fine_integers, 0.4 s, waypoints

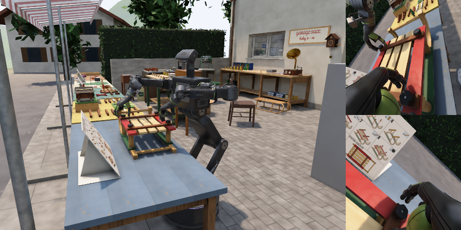R 582 -55 175, 0 0 -100, 99 -16 1, 61, tips 14 9 124, 24 85 125, 7 85 126, -10 40 63, -21 39 57. L 420 251 178, 0 -1 -100, -32 95 -1, 61, tips 16 -9 124, 24 -84 125, 6 -85 125, -10 -41 62, -22 -40 56. Base. Camera 1257 1432 592, -58 -78 -25, -80 60 0
58171,-5471,17528,23905,20292,12,6072,1420,892,12443,2389,8476,12511,689,8451,12564,-1020,4036,6253,-2149,3883,5668,41955,25093,17813,5100,-30929,219,6086,1600,-897,12449,2369,-8444,12543,594,-8522,12517,-1006,-4114,6188,-2190,-3970,5630,0,0,0

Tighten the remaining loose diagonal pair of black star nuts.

58066,-5497,21548,23900,20296,16,6068,1460,879,12431,2369,8510,12528,684,8441,12568,-1017,4030,6535,-2083,3862,5893,41843,25131,21833,5103,-30929,217,6064,1592,-868,12448,2348,-8485,12543,598,-8553,12542,-1005,-4115,6507,-2169,-3973,5905,1,6,4
